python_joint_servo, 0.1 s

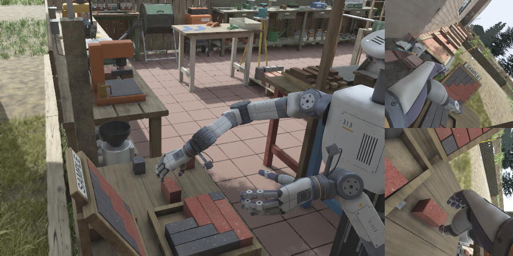R joints 23 64 -29 106 27 -74 31, 537 -477 107, -5 -40 -91, 99 -13 0, 62, tips 14 8 124, 21 85 125, 4 85 125, -13 86 121, -28 88 109. L joints 34 15 -31 127 11 -67 109, 562 -4 377, 43 -89 -16, -90 -44 3, 96, tips 15 12 123, 21 -106 124, 4 -106 125, -13 -107 122, -28 -104 102. Torso joints 781. Base. Camera 1086 492 887, -49 -74 -45, -84 54 4
right.servo_j([0.398, 1.119, -0.506, 1.849, 0.468, -1.284, 0.542])
right.gripper.move(0.062)
right.move_thumb(0.014, 0.008, 0.124)
right.move_index(0.021, 0.085, 0.125)
right.move_middle(0.004, 0.085, 0.125)
right.move_ring(-0.013, 0.086, 0.121)
right.move_little(-0.028, 0.088, 0.109)
left.servo_j([0.598, 0.265, -0.539, 2.222, 0.195, -1.171, 1.901])
left.gripper.move(0.096)
left.move_thumb(0.015, 0.012, 0.123)
left.move_index(0.021, -0.106, 0.124)
left.move_middle(0.004, -0.106, 0.125)
left.move_ring(-0.013, -0.107, 0.122)
left.move_little(-0.028, -0.104, 0.102)
torso.move(0.781)
base.move(0.000, 0.000, 0.000)

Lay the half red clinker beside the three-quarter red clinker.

right.servo_j([0.385, 1.109, -0.513, 1.834, 0.449, -1.265, 0.549])
right.gripper.move(0.063)
right.move_thumb(0.015, 0.009, 0.124)
right.move_middle(0.004, 0.085, 0.126)
left.servo_j([0.598, 0.265, -0.539, 2.221, 0.195, -1.171, 1.901])
